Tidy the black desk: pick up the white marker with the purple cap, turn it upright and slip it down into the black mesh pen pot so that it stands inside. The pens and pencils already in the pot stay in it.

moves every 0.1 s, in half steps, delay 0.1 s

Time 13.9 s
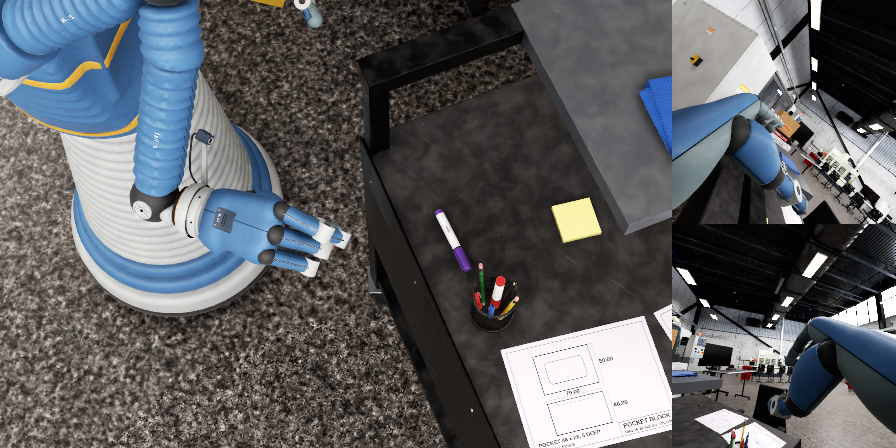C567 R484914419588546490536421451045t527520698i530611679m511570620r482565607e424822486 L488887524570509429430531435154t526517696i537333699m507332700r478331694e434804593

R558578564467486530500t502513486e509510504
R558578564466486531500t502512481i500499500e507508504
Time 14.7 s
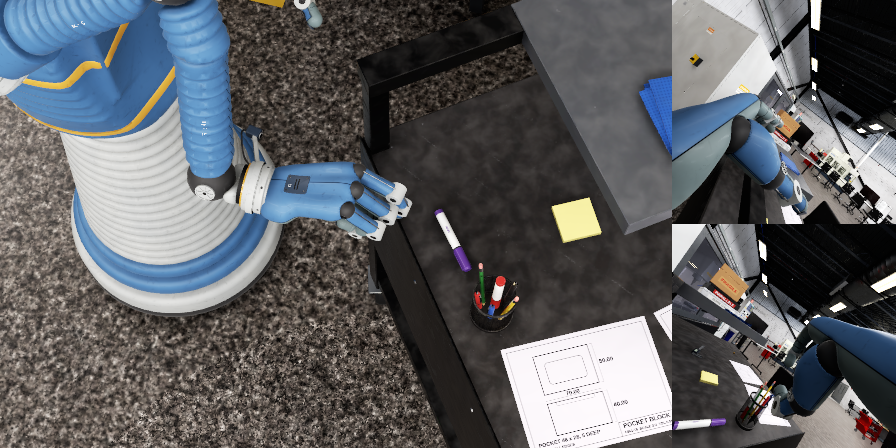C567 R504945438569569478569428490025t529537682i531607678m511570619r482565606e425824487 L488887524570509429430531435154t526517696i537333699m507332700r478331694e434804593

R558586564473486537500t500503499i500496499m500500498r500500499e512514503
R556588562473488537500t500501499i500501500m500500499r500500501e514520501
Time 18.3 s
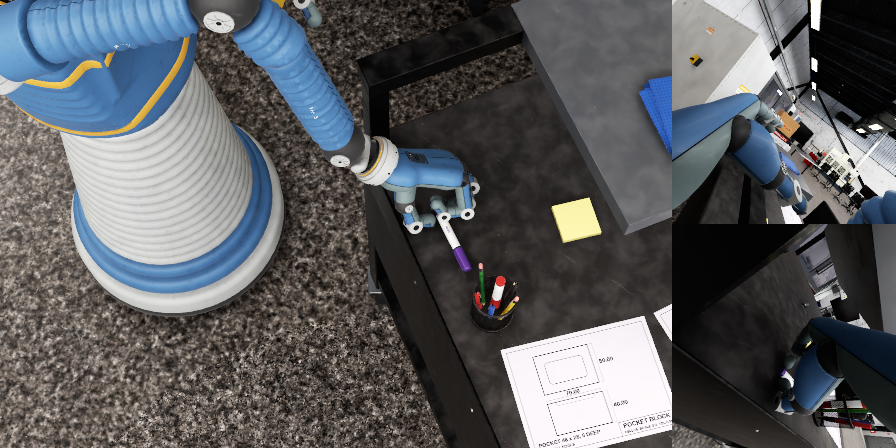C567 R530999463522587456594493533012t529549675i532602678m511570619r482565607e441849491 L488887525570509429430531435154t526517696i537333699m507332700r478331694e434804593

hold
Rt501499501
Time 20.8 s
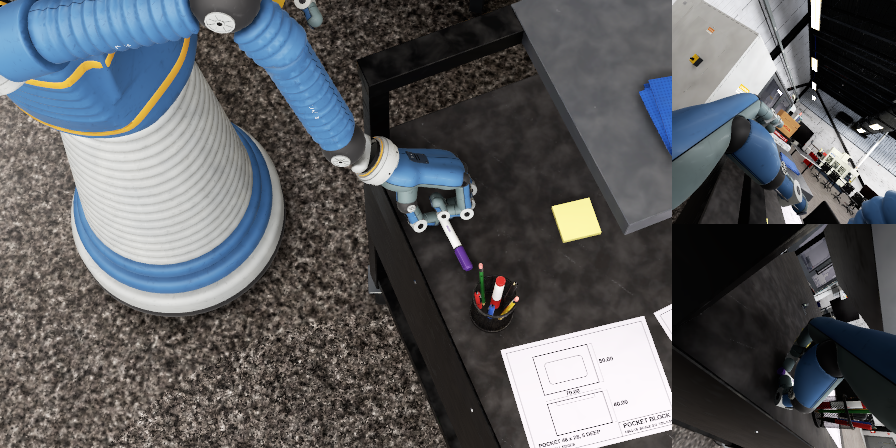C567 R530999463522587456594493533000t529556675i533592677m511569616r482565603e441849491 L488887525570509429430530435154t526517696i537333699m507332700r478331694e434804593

Ri502486494m500500495
Rm500500495r500501496
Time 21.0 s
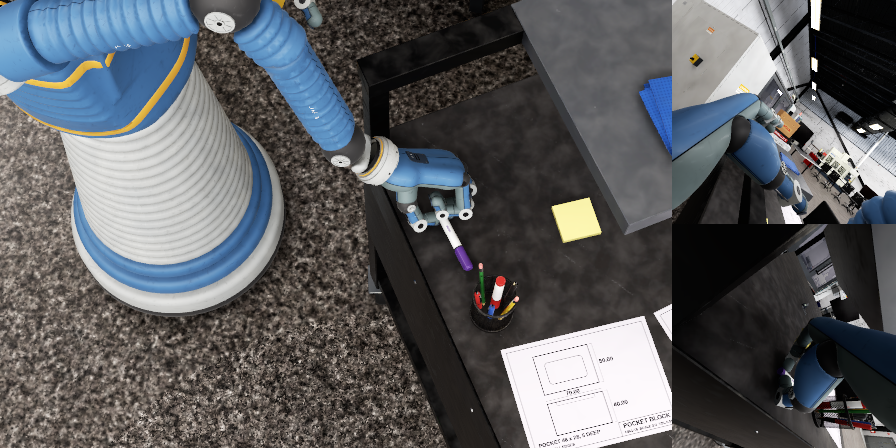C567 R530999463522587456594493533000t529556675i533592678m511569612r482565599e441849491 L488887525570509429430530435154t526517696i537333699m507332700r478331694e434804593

Rm500500495r500501496
R496496501m500500495r500501496
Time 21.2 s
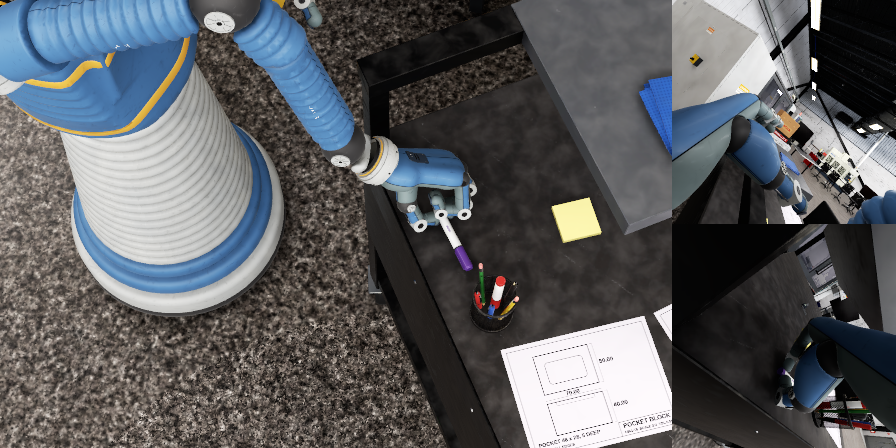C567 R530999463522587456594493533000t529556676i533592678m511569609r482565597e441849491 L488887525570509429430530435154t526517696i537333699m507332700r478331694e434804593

R496482501m500501496r500501496
R496460499
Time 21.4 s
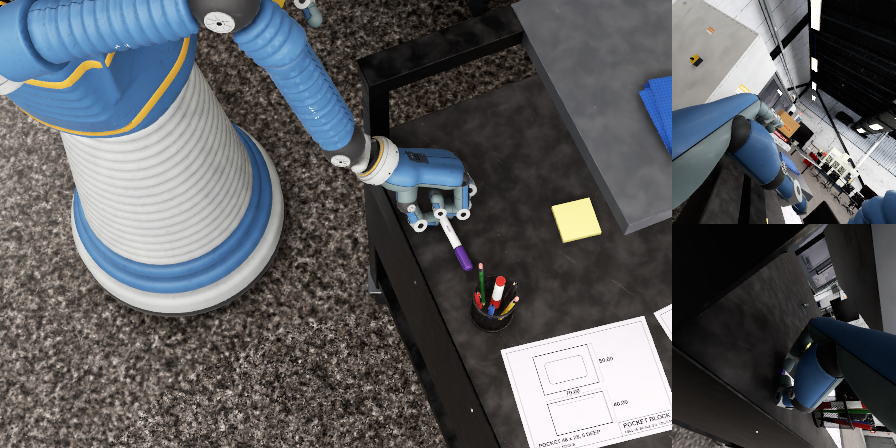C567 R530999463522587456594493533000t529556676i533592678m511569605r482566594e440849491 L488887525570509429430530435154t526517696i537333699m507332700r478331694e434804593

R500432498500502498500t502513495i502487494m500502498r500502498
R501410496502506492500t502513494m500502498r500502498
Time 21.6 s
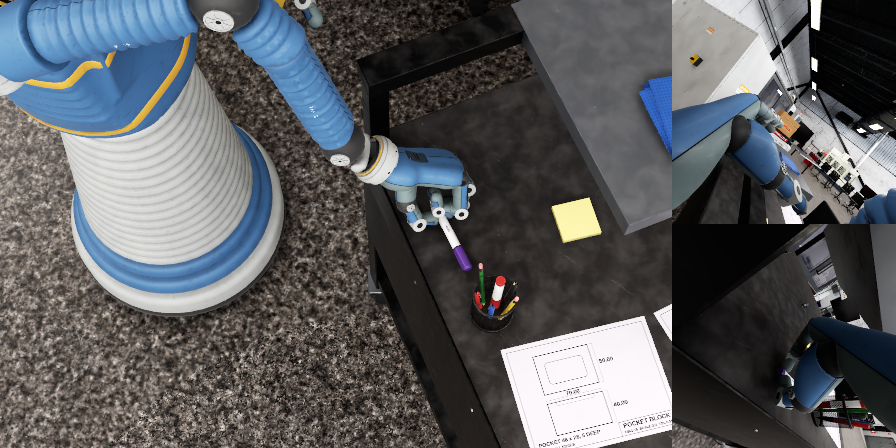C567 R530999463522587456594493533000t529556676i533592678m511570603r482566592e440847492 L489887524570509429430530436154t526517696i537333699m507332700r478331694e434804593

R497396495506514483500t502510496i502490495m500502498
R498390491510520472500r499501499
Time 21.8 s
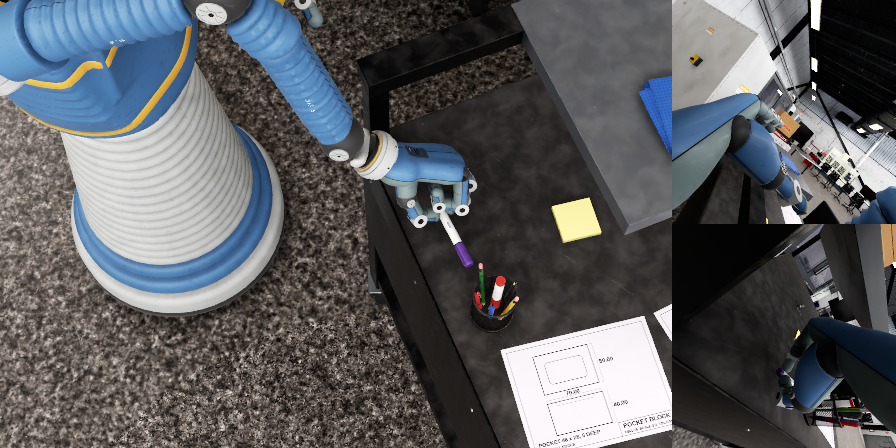C567 R530997462523587456594492532000t529556676i533591679m511572602r482568591e437842492 L489887524570509429430531435154t526517696i537333699m507332700r478331694e434804593

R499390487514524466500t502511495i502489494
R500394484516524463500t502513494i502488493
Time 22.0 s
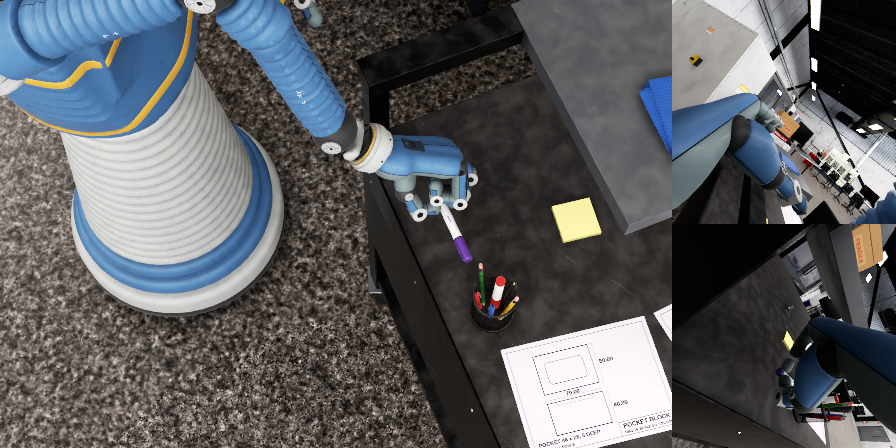C567 R530988462527586457595484527000t529556676i533591679m511573601r481568590e434836493 L488887525570509429430531436154t526517696i537333699m507332700r478331694e434804593

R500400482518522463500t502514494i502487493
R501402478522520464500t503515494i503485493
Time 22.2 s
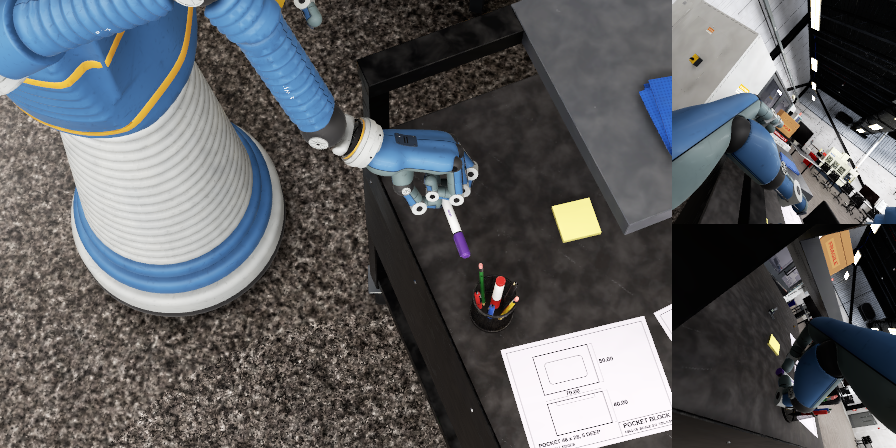C567 R530978461533585459594472520000t529556676i533591678m511573601r481569590e431831492 L488887525569509429430531436154t526517696i537333699m507332700r478331694e434804593

R501406476524516464500
R502410474528516467500
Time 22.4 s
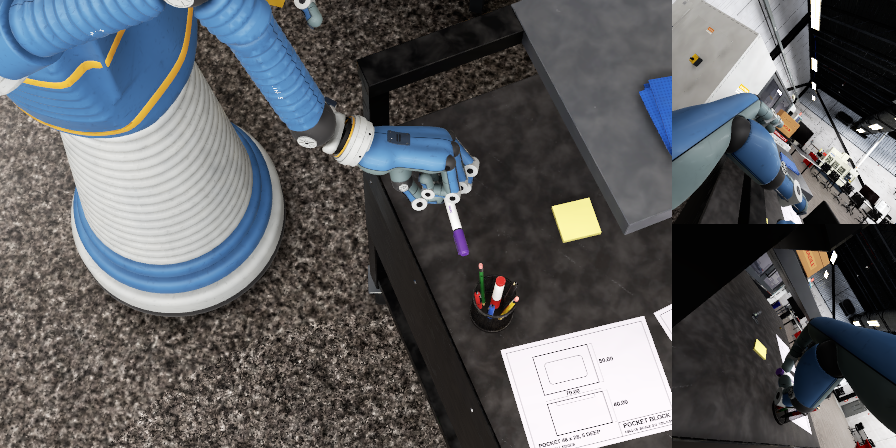C567 R531970459540583462591461512000t529556676i533591679m511573601r481569590e428828488 L488887525569509429430531436154t526517696i537333699m507332700r478331694e434804593

R502414472530514468500
R503416470534512469500
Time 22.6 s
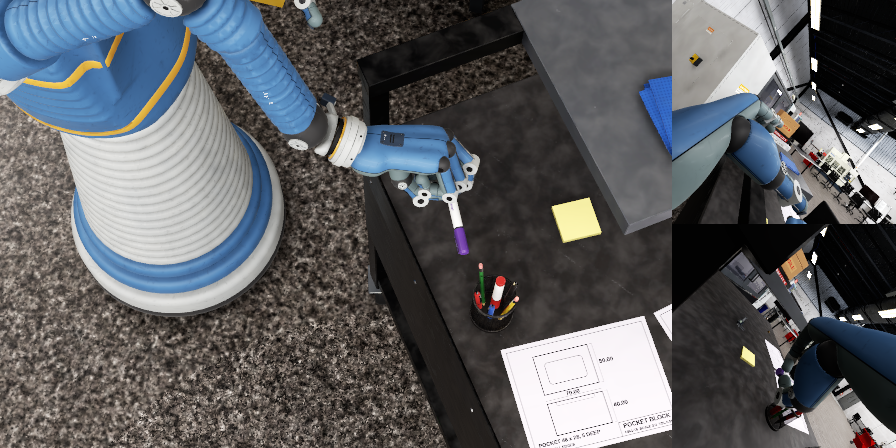C567 R531962457547582466587451504000t530556676i533591679m511573601r481569590e425825482 L488887524569509429430531436154t526517696i537333699m507332700r478331694e434804593

R505418468536508469500
R505420466539506472500e453498377
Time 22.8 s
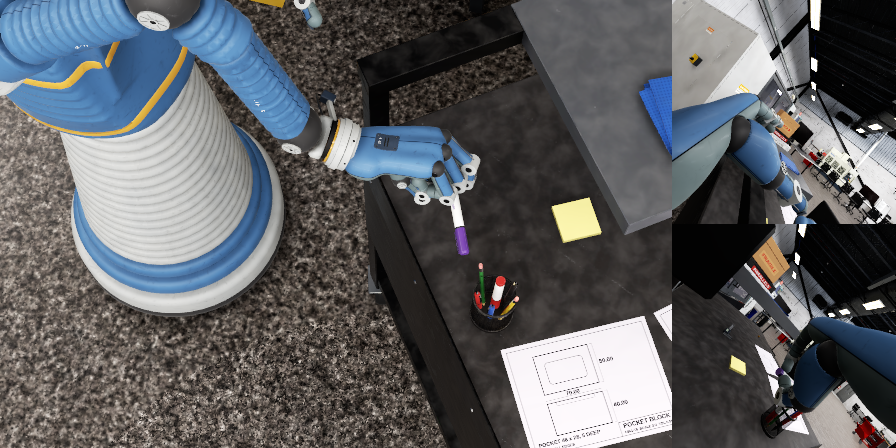C567 R532955455553580472582444496000t530556676i533591679m511573601r481569590e422823475 L488887524569509429430531436154t526517696i537333699m507332700r478331694e434804593

R506426464540506476500e448504376
R506430462544504479500e445510377
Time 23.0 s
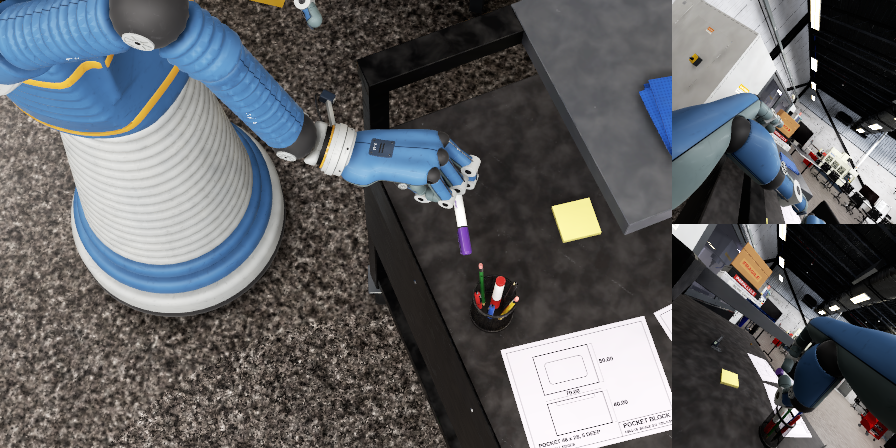C567 R533949453560578479577437488000t530556676i533591679m511573601r481569590e418821466 L488887524569509429430531436154t526517696i537333699m507332700r478331694e434804593

R507436461543504481500e444516383
R509440461545502481500e443522387
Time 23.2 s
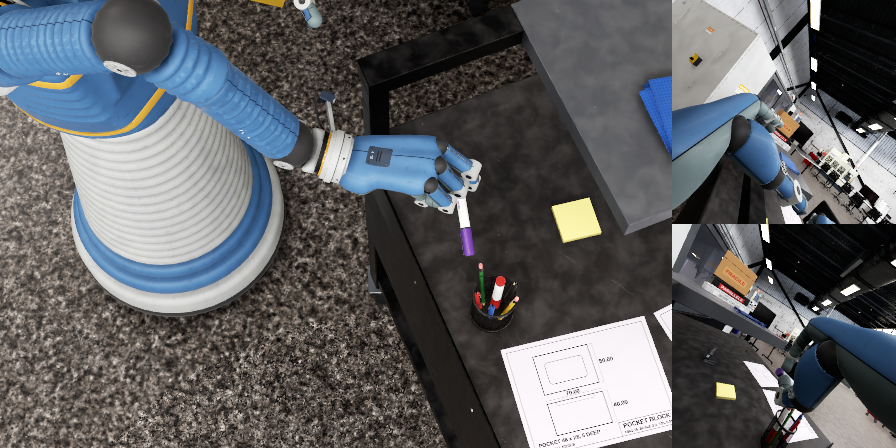C567 R534943450564576488573435479000t530556676i533591679m511573601r481569590e413821456 L488887524569509429430531436154t526517696i537333699m507332700r478331694e434804593

R509446461546502486500e443528389
R509448459548502488500
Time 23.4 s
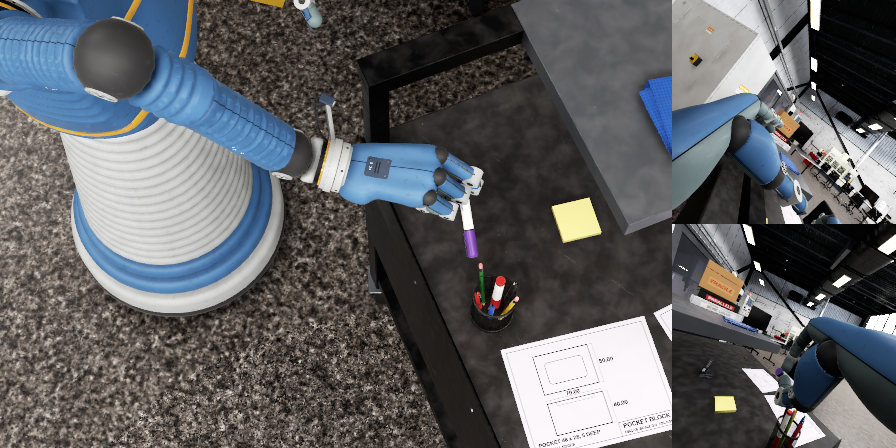C567 R535938447568573497569435469000t530556676i533591679m511573601r481569590e407821446 L488887524569509429430531436154t526517696i537333699m507332700r478331694e434804593

R509452457547502492500
R509458457546502494500
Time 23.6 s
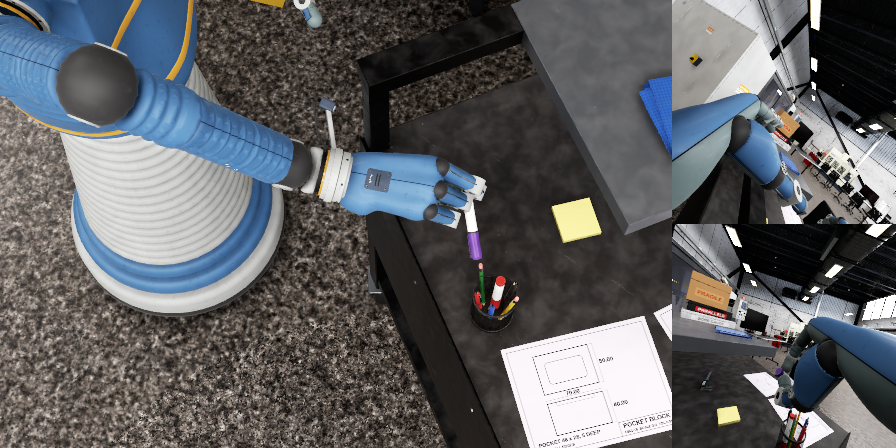C567 R536933444570571507567437460000t530556676i533591679m511573601r481569590e402823437 L488887524569509429430531436154t526517696i537333699m507332700r478331694e434804593

R512464456546502496500
R512468456548502496500
